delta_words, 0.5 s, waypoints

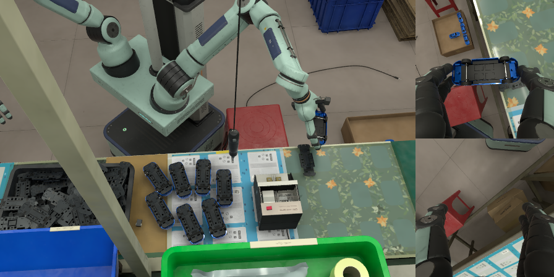R -877 1206 969, 0 100 0, 74 0 -67, 152, tips 0 -92 177, 15 90 178, -15 90 178. L 362 1205 841, 45 89 -5, -17 4 -98, 135, tips 0 81 177, 15 -77 178, -15 -77 178. Camera 1293, -3 83 55, 100 3 0

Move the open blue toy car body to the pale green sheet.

R right 0 L right 86 down 28 near 76 tipnear 2 ccw 11 tipright 7 close 15t500489502i500510502m500510502
